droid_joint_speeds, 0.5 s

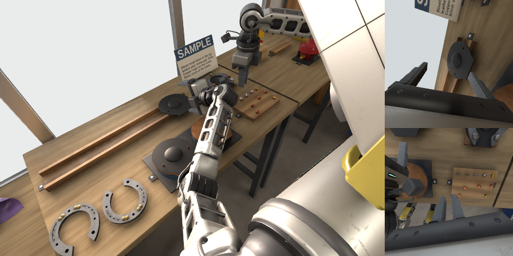R joints 98 44 -89 89 -84 97 -159, 490 -226 167, 0 0 -100, 41 -91 0, 14. L joints 46 -15 -48 70 -28 -78 -31, 610 -63 104, 87 14 -47, -46 -7 -88, 100. Torso joints 405. Base. Camera 62 246 582, 60 -35 -72, -56 -83 -6

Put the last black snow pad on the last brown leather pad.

[0.00, 0.00, 0.00, 0.00, 0.00, 0.00, 0.00, 0.87, 0.00, 0.00, 0.00, -0.08, 0.00, 0.06, 0.04, 0.09, 0.000, 0.000, 0.000, 0.000]
